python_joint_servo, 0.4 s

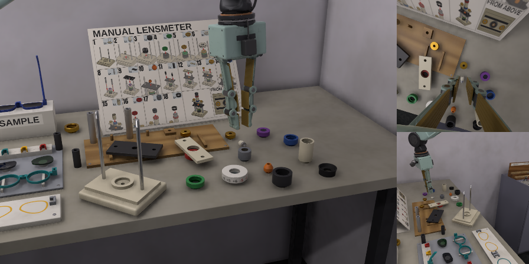R joints -19 66 52 -6 66 127, 1010 305 74, -3 -12 -99, 97 -26 0, 24. Torso joints 203. Base. Camera 194 -435 547, 61 67 -42, 74 -67 -1
arm.servo_j([-0.335, 1.155, 0.906, -0.110, 1.153, 2.217])
arm.gripper.move(0.024)
torso.move(0.203)
base.move(0.000, 0.000, 0.000)

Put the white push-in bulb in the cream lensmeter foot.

arm.servo_j([-0.337, 1.178, 0.917, -0.112, 1.118, 2.214])
